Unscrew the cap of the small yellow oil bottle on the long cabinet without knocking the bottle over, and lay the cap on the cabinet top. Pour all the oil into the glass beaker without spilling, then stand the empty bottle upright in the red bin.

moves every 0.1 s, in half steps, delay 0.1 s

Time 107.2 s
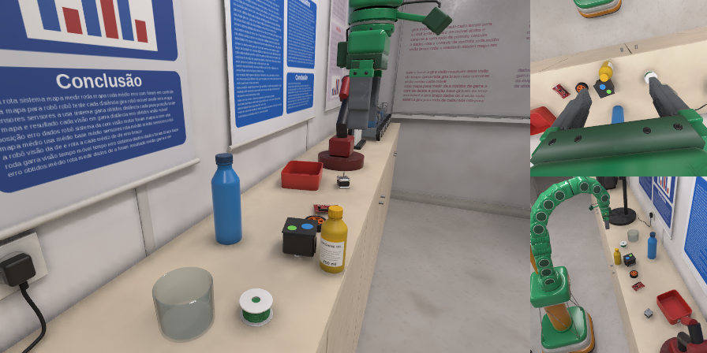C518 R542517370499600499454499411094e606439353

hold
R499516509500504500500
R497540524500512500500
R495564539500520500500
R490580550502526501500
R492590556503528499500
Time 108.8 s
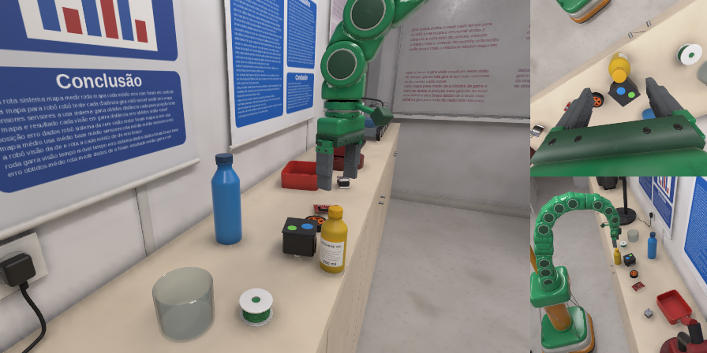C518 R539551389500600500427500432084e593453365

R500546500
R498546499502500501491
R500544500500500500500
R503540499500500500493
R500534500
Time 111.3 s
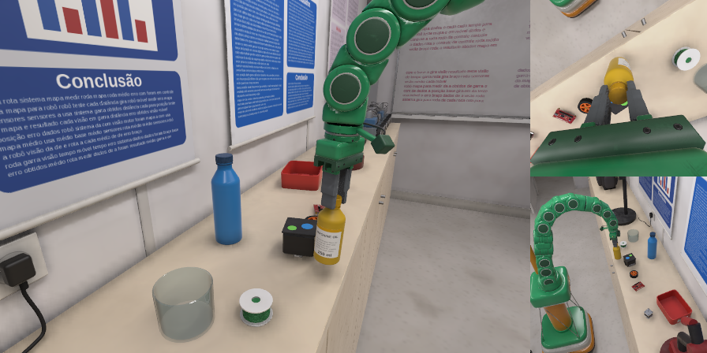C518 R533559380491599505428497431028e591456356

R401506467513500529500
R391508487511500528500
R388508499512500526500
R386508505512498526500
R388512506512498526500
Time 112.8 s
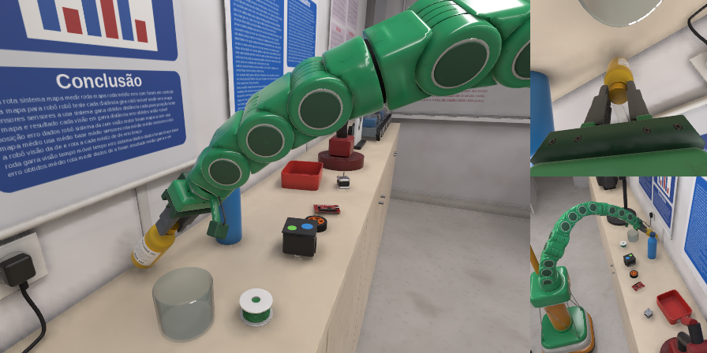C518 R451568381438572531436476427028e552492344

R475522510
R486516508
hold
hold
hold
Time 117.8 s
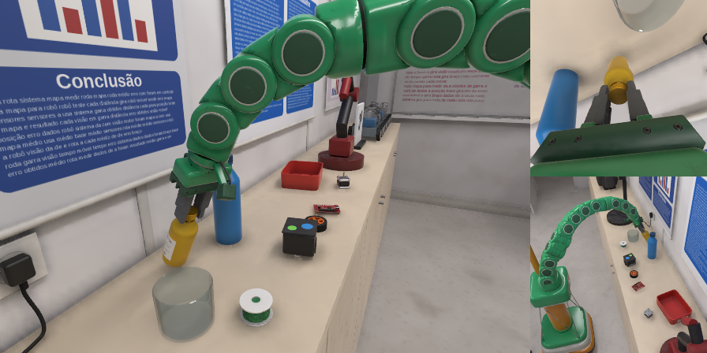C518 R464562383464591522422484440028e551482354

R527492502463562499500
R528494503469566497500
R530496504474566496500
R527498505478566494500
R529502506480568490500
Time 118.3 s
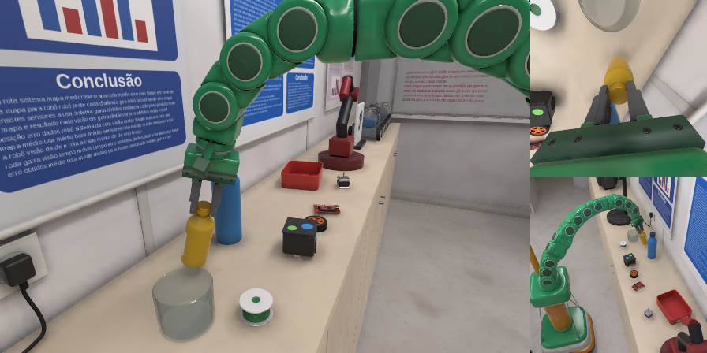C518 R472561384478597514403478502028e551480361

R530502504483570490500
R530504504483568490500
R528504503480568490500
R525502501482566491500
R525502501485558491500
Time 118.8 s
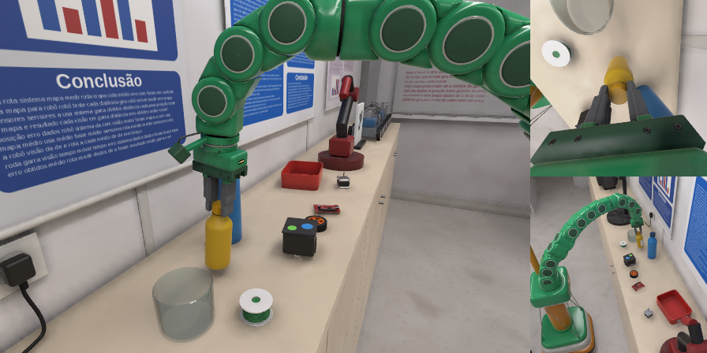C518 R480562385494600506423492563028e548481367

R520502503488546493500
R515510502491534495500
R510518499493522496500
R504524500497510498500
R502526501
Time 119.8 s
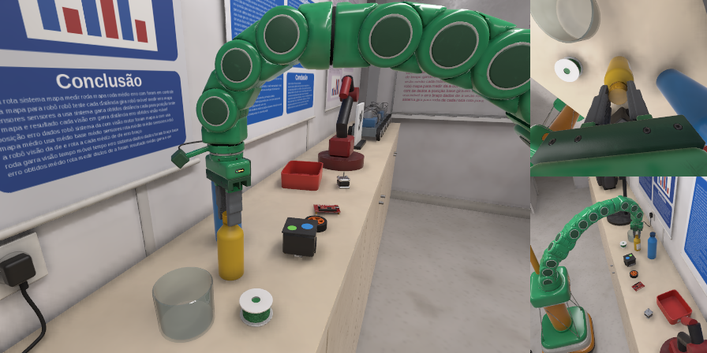C518 R483567385499600499443500582028e547483371

R500516500
R500520500
hold
R500520500500488500500
R500520500500466500500
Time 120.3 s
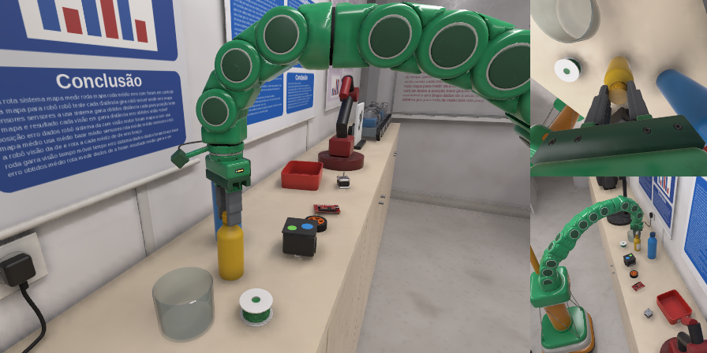C518 R483567385499600499441500581028e547484371

R502520501500446500500
R503520499500436500500
R503520499500432500500
R503520499498430499500
R503522499498430499500
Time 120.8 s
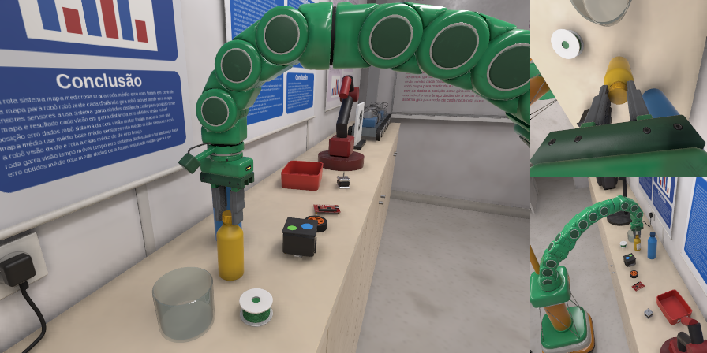C518 R483567385499600499406499535028e547484371

R501520498498432499500
R503520499498432499500
R503520499498430499500
R503522499498430499500
R501522498501430498500
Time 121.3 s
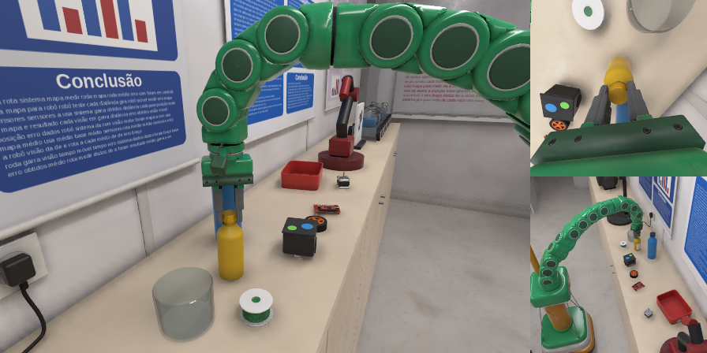C518 R483567385499600499404498472028e547484371

R501520498501430498500
R503520499499430497500
R502520501498430499500
R502520501498430499500
R503522499499430497500
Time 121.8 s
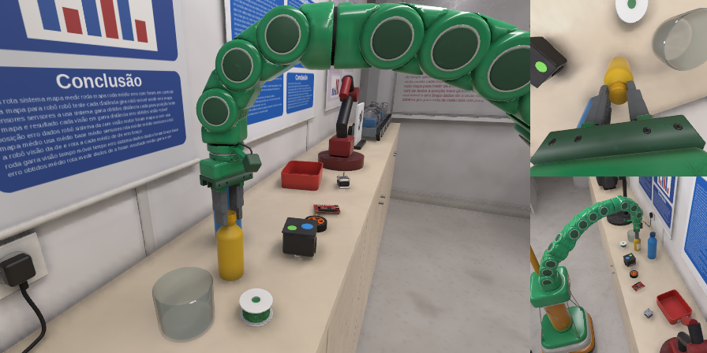C518 R483567385498600500441499419028e547484370

R503522499499432497500
R504520500499430497500
R504520500499430497500
R503522499499430497500
R503522499499430497500
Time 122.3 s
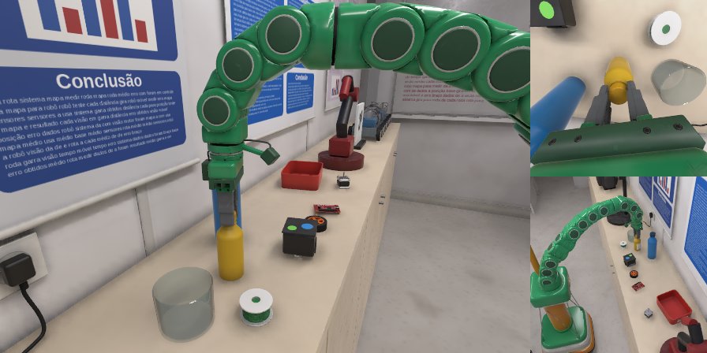C518 R483567385498600500502500400028e548484370

R503520499499430497500
R503520502499430497500
R503522502501430498500
R504522500501430498500
R503522499501432498500
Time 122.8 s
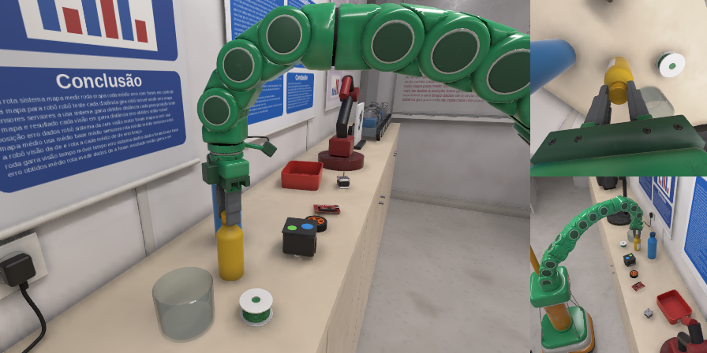C518 R483567385498600500563501422028e548484370

R502522501501432498500
R502522501501430498500
R504522500501430498500
R504522500501430498500
R503522499501430498500
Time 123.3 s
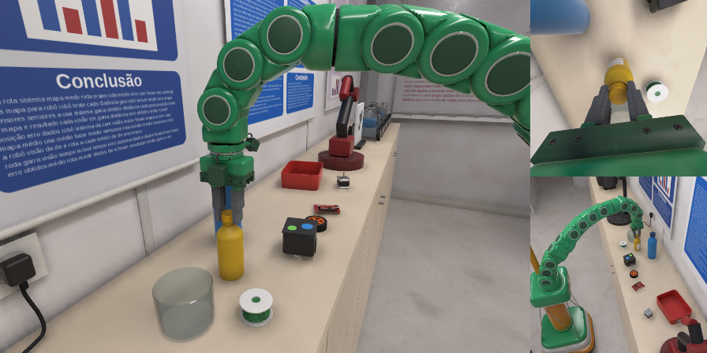C518 R483566385498600499597502475028e548485371

R503522499501430498500
R504522500501434498500
R503520502501440498500
R502520501501454498500
hold
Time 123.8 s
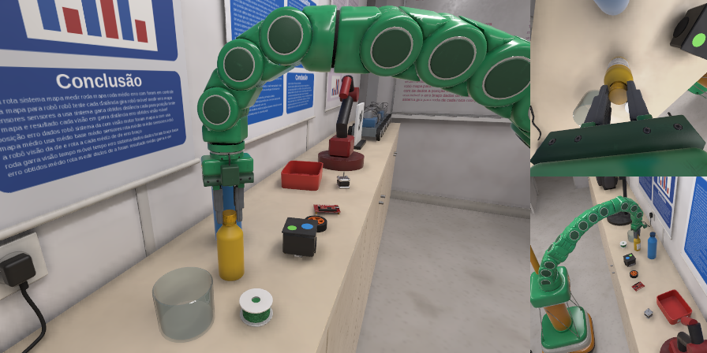C518 R483566385498600499595502530028e548485372

R503520499501494498500
hold
hold
R500492500
R502484501
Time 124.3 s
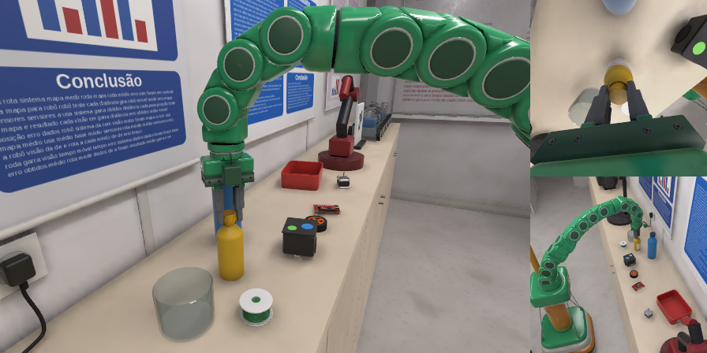C518 R483566385499600499595501533028e548485372

R500474500
R500470500
R500480500
hold
hold
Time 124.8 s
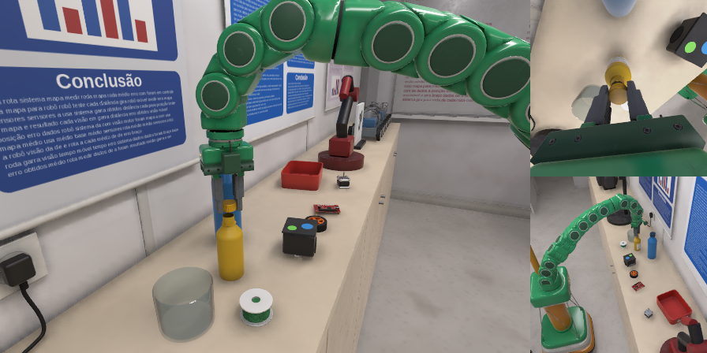C518 R483561385499600499594501533028e549483372

R525500494
R550502488
R565510486
R573526484
R572542483
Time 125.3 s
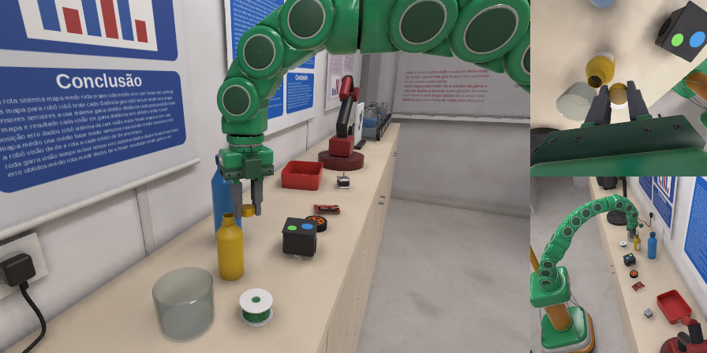C518 R496564382498600499594502533028e558476364

R566560484502500497500
R567570487e521514459
R565572486
R557574488
R545580488501500498500
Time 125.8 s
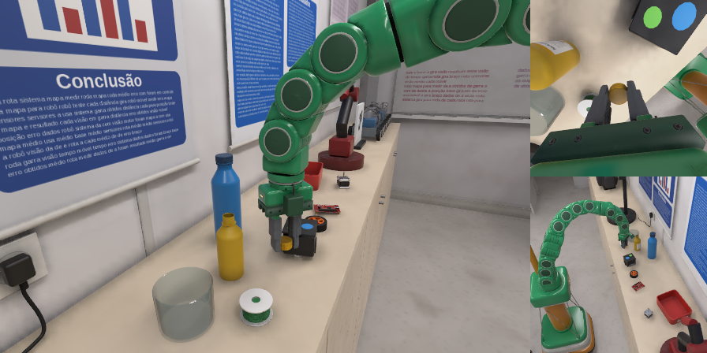C518 R514584378499600499595501533028e564478354

R528572493
R511558497
R501540498
R498526499
R500514500
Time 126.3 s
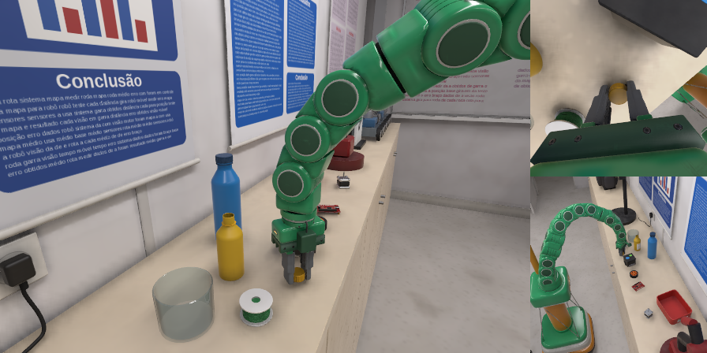C518 R517598377500600500595500533028e561485354

R500506500500500500523
hold
hold
hold
hold
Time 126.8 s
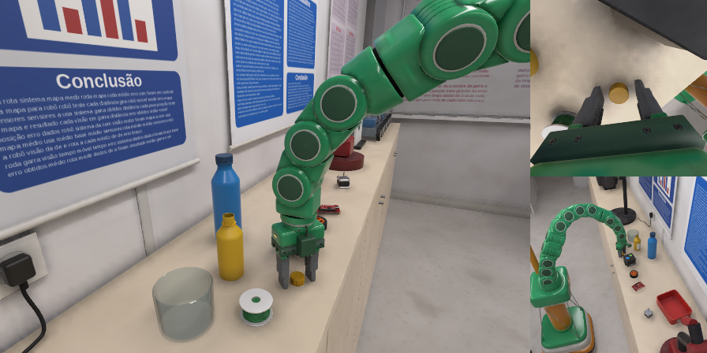C518 R517599377500600500595500533051e561486354

hold
R499470502502500501500
R497444501505498503505
R493446500513492510500
R489462498520488517510
R486472496525486520500e534490425
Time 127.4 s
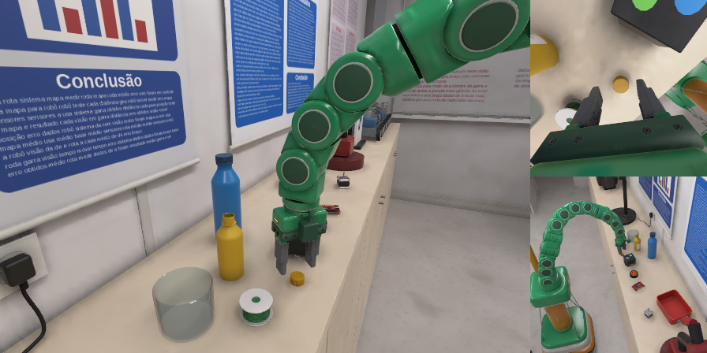C518 R516589377492599508593504538061e567479347

R488478497528484519504
R484480499530484521500
R480480497529484522504
R482482498527484521500
R479482499528484519505
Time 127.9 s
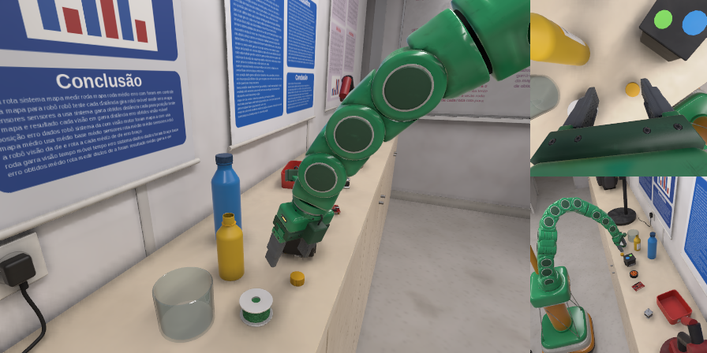C518 R511583377470591530584511553069e575479329

R478482501530484521500
R478484501529484522504
R474484500527484521500
R474486500529484522505
R476488501529484522500
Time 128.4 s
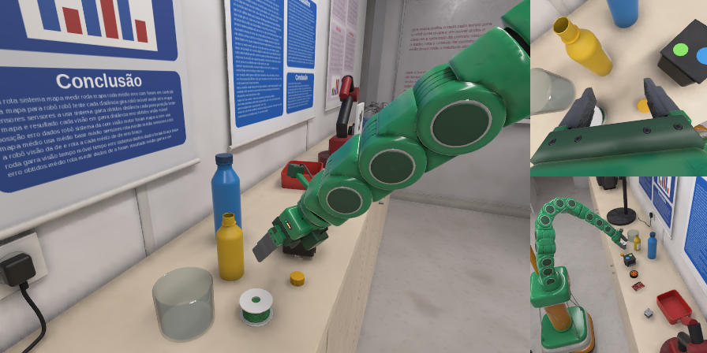C518 R504578377448573545573510568083e580486316

R473488502529486522504
R473490502529486522500
R476490501527484521504
R476488501527484521500e500562465
R474488500527484521500
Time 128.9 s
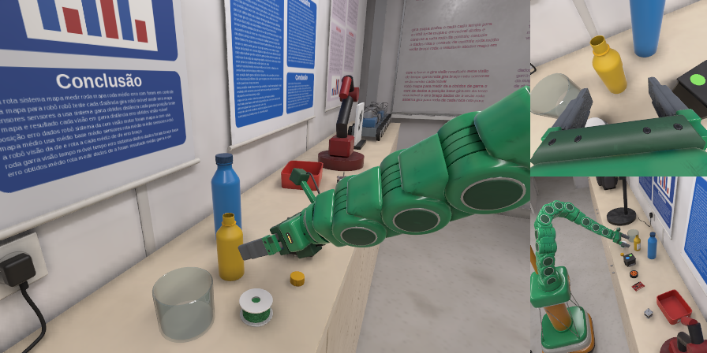C518 R497574378429548551560505580091e581500305

R482494503522488518500
R489498503515492514500
R496498500509496508500
R497498498
hold
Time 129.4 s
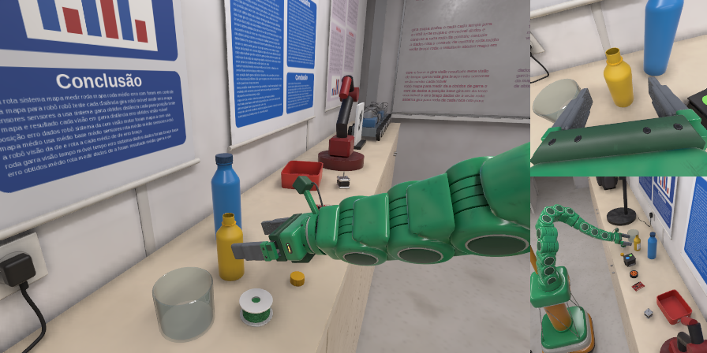C518 R494573378421534551555500584091e581511301

hold
R485506509
R469512521
R460516527e460502541
R460518532e454494552
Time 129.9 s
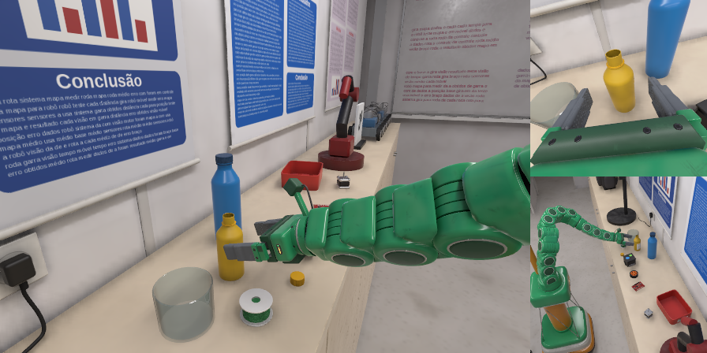C518 R488575382421534552555500583091e575513305

R458518530
R459518529
R464516527e466504545
R469512521e467488546
R483506513500498500500e481490531
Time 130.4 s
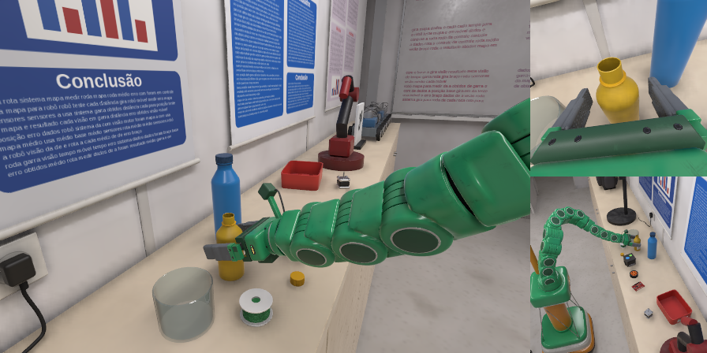C518 R477580389422534552555500583091e566515316

R496502507e493494515
Re499496506
R502502501498500499460
R500502500498500499460
R500500500500500500460
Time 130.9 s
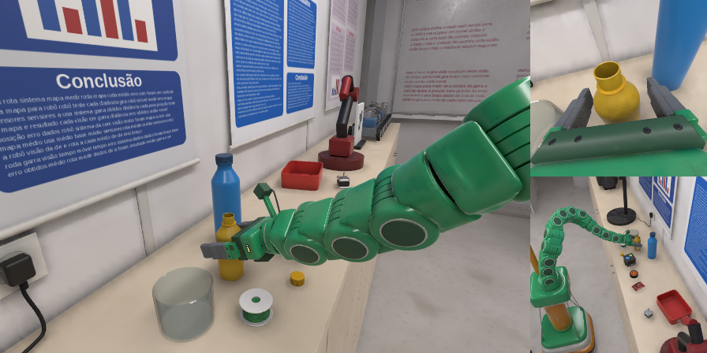C518 R477580390421534551555500584073e565513318

R502500501500500500460
R502500501500500500460
R500500500500500500490
R500496500500500500490
R500482500500500500490
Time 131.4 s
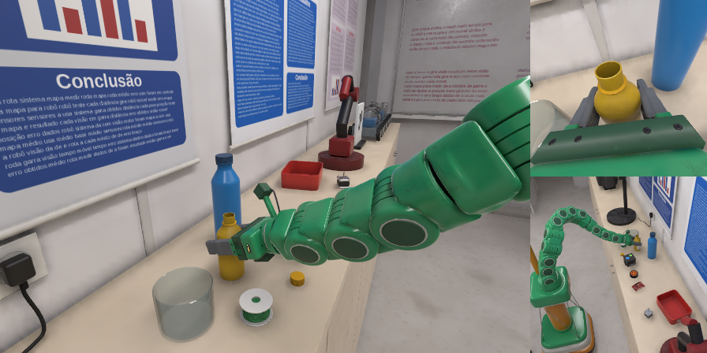C518 R477580390421534551555500584058e565513318

R500468500
R500462500
R500464500
R500478500
hold
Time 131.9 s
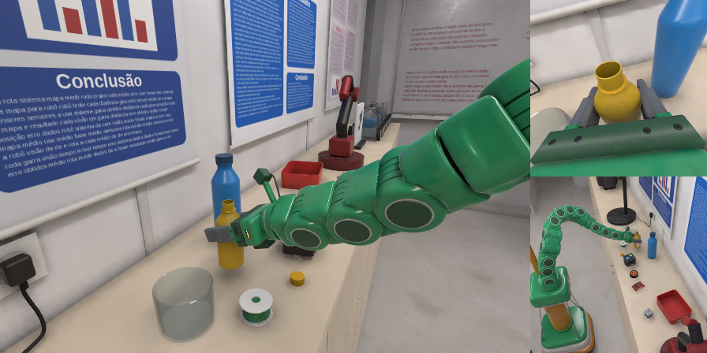C518 R477572390421534551554500584058e568508318

hold
hold
R508488486496494500500
R516476470488488500500e518440520
R521470454481482500500e530428528
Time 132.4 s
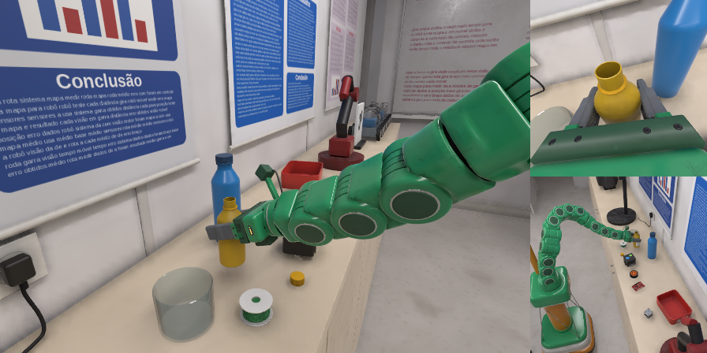C518 R479570387419536546551504586058e570501320

R521464443477478503500e537420539
R520466437476476501500e540420550
R510470434474476500500e535426566
R502474428474476500500e527434578
R494480426476474501500e519448587
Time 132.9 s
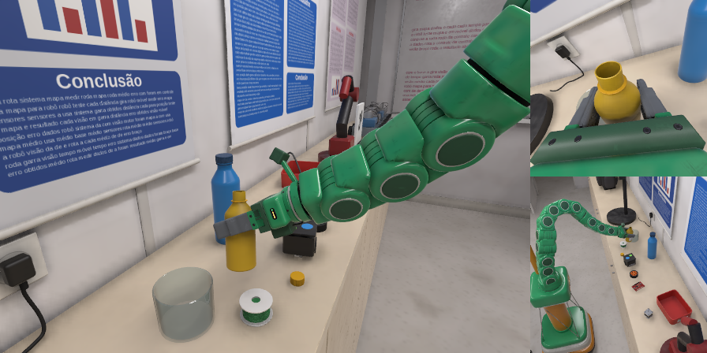C518 R483562369412543519532525592058e579482334

R486486423476474501500e508466590
R479492424474474500500
R472498427474472500500
R467502431476472501500
R462508439475474503500
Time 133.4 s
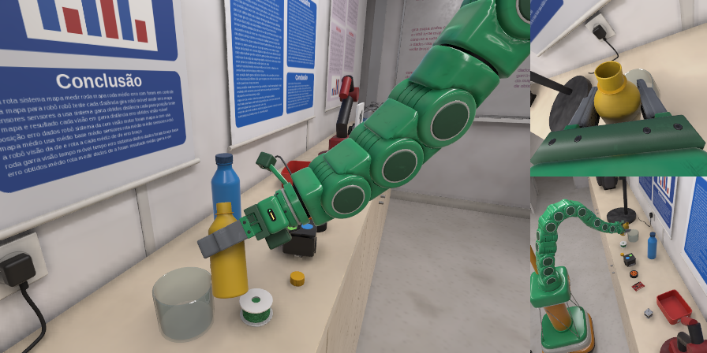C518 R476562348410543487510546588058e577479356

R458516446476476501500e461546582
R454522448476476501500e452554560
R453520455476476504500e449558549
R464522466480480502500
R475514480487488502500
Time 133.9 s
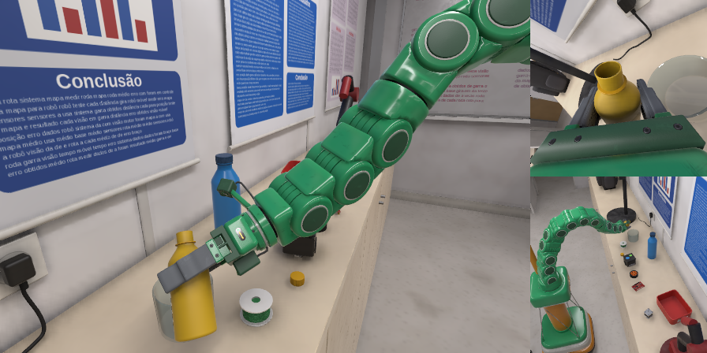C518 R465567334416536460491564576058e565493372

R486506492494494501500
hold
R500500500
hold
R500498500498500499500
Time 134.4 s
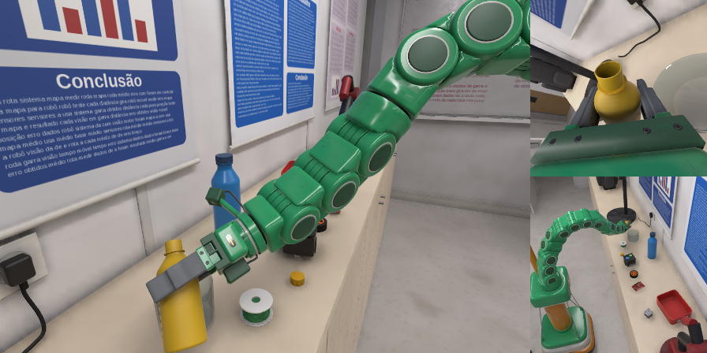C518 R463568333417534457489566574058e563495372

R501498498490504496500
R504498498482508491500
R505500496475510487500
R506500499470512484500
R504500498468514483500e509512520
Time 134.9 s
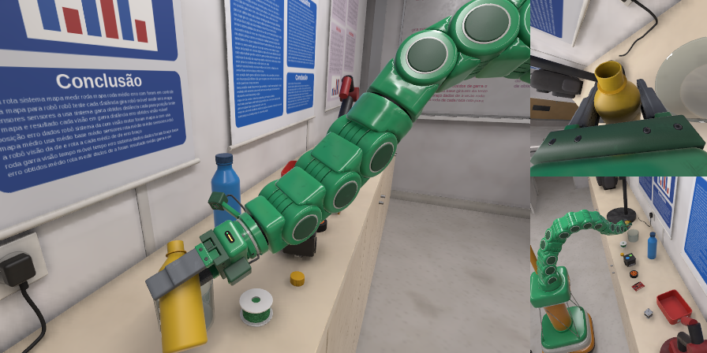C518 R464568332417534456500579561058e564496375

R500498496470514484500e508514517
R496498495472512485500
R495500497472512485500
R496500500473512486500
R497500498477510488500
